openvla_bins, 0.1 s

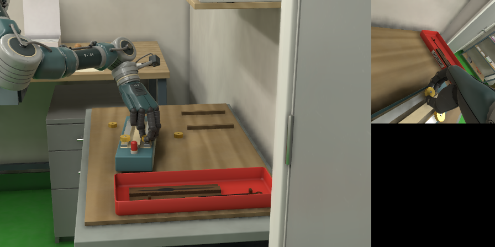R -101 30 1590, -1 95 32, 60 26 -76, 16, tips 15 31 124, 23 63 125, 6 61 125, -10 43 56, -22 41 51. Base. Camera 623, 0 -95 -32

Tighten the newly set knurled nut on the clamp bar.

128 128 128 128 128 128 3 125 119 132 129 133 130 128 133 131 128 128 128 128 128 128 128 128 128
